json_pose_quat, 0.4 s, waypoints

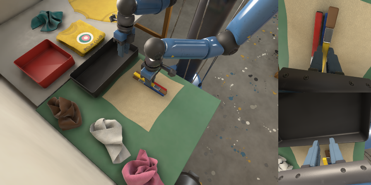R 375 -226 902, 21 0 -98, -98 2 -21, 26. L 408 -39 855, 0 0 -100, 100 0 0, 15. Base. Camera 763 158 1503, -38 -28 -88, -60 80 1
{"right": {"position": [0.375, -0.226, 0.902], "rotation": [0.076, -0.698, 0.708, -0.072], "gripper": 0.026}, "left": {"position": [0.408, -0.039, 0.855], "rotation": [0.002, 0.709, 0.705, 0.000], "gripper": 0.015}, "base": [0.000, 0.000, 0.000]}

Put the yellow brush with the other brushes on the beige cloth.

{"left": {"position": [0.403, -0.044, 0.842], "rotation": [0.003, 0.708, 0.706, -0.001], "gripper": 0.012}}
